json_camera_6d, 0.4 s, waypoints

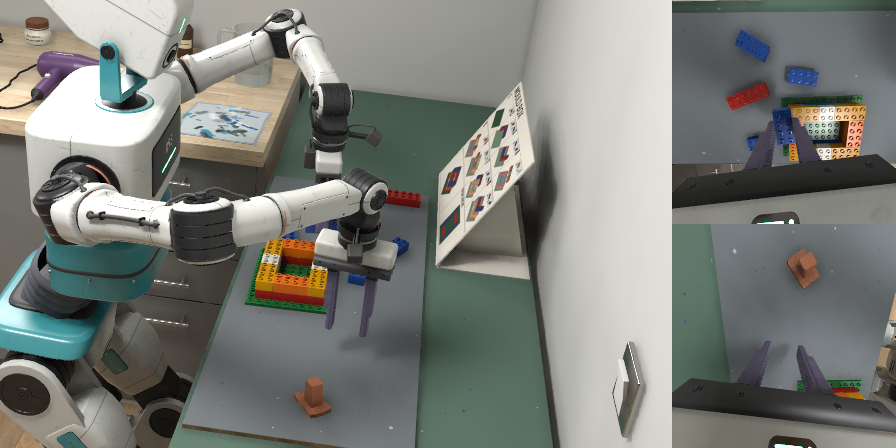R 19 171 1619, -9 86 51, -97 -20 16, 48. L -27 -4 1861, -9 86 50, 3 51 -86, 30. Base. Camera 1024, 9 -86 -50
{"right": {"position": [0.019, 0.171, 1.619], "rotation": [-0.243, 0.473, -0.847, -0.966, -0.202, 0.164], "gripper": 0.048}, "left": {"position": [-0.027, -0.004, 1.861], "rotation": [0.996, 0.060, 0.068, 0.029, 0.506, -0.862], "gripper": 0.030}, "base": [0.000, 0.000, 0.000]}

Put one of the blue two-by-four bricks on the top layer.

{"right": {"position": [0.029, 0.189, 1.610], "rotation": [-0.251, 0.463, -0.850, -0.964, -0.199, 0.177], "gripper": 0.048}, "left": {"position": [-0.038, 0.019, 1.845], "rotation": [0.993, 0.117, -0.034, -0.087, 0.495, -0.864], "gripper": 0.020}, "base": [0.000, 0.000, 0.000]}
